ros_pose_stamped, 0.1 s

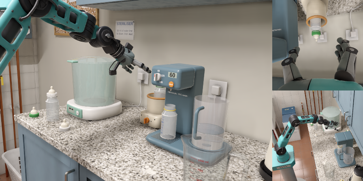R 714 77 1167, 82 -12 -56, 14 99 0, 95, tips 0 -55 122, 19 54 123, 0 54 123, -19 54 123. Camera -37 -609 1301, 71 67 -22, 69 -72 4
pose: {position: {x: 0.7137, y: 0.0770, z: 1.1675}, orientation: {x: 0.062, y: 0.880, z: -0.034, w: 0.470}}
gripper: {position: 0.0950}
thumb: {thumb_x: 0.0000, thumb_y: -0.0554, thumb_z: 0.1218}
index: {index_x: 0.0193, index_y: 0.0542, index_z: 0.1234}
middle: {middle_x: 0.0000, middle_y: 0.0544, middle_z: 0.1228}
ring: {ring_x: -0.0193, ring_y: 0.0542, ring_z: 0.1230}

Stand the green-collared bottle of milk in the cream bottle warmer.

finished: true
